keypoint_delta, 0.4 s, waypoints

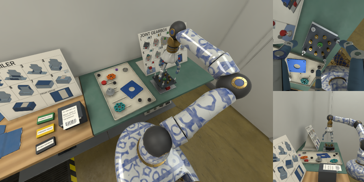R 189 482 526, 0 100 0, 38 0 -92, 125, tips 0 -71 147, 61 35 147, -61 35 147. Base. Camera 612, 0 80 60, 100 0 0

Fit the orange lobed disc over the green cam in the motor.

R431486509531501478477498518t500509500i485491500m516491500
